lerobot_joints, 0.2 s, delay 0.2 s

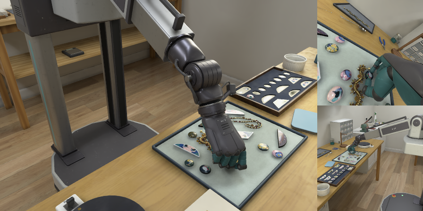R joints 9 68 160 -5 -34 8, 740 -101 754, -4 1 -100, 97 -24 -4, 4, tips 18 29 105, 18 64 105, 7 32 76, -8 29 69, -17 30 59. Torso joints 697. Base. Camera 989 -553 1234, -63 57 -53, 67 74 0
{"j1.pos": 8.9, "j2.pos": 68.1, "j3.pos": 159.8, "j4.pos": -5.0, "j5.pos": -33.6, "j6.pos": 8.4, "grip.pos": 4, "thumb_x.pos": 17.6, "thumb_y.pos": 29.4, "thumb_z.pos": 104.7, "index_x.pos": 18.2, "index_y.pos": 64.2, "index_z.pos": 104.6, "middle_x.pos": 6.9, "middle_y.pos": 32.2, "middle_z.pos": 75.8, "ring_x.pos": -8.4, "ring_y.pos": 28.8, "ring_z.pos": 69.4, "little_x.pos": -16.6, "little_y.pos": 30.2, "little_z.pos": 59.1, "t1.pos": 696.8, "forward.pos": 0.0, "left.pos": 0.0, "turn_left.pos": 0.0}

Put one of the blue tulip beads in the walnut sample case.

{"j1.pos": 8.9, "j2.pos": 69.1, "j3.pos": 155.0, "j4.pos": -5.0, "j5.pos": -34.6, "j6.pos": 8.3, "grip.pos": 0, "thumb_x.pos": 17.7, "thumb_y.pos": 35.8, "thumb_z.pos": 101.6, "index_x.pos": 19.2, "index_y.pos": 58.1, "index_z.pos": 102.2, "middle_x.pos": 6.9, "middle_y.pos": 31.7, "middle_z.pos": 71.8, "ring_x.pos": -8.4, "ring_y.pos": 28.3, "ring_z.pos": 65.4, "little_x.pos": -16.6, "little_y.pos": 30.7, "little_z.pos": 57.7, "t1.pos": 696.8, "forward.pos": 0.0, "left.pos": 0.0, "turn_left.pos": 0.0}
